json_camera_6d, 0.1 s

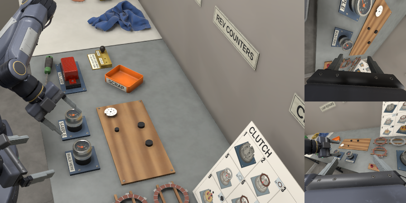R -292 138 1058, 55 -4 84, 64 66 -38, 110. L -258 57 1291, 61 61 51, 66 -74 10, 76. Camera 1044, 4 -77 -64
{"right": {"position": [-0.292, 0.138, 1.058], "rotation": [0.538, -0.746, -0.392, 0.641, 0.664, -0.385], "gripper": 0.110}, "left": {"position": [-0.258, 0.057, 1.291], "rotation": [-0.438, -0.278, 0.855, 0.661, -0.745, 0.096], "gripper": 0.076}}

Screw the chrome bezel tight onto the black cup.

{"done": true}
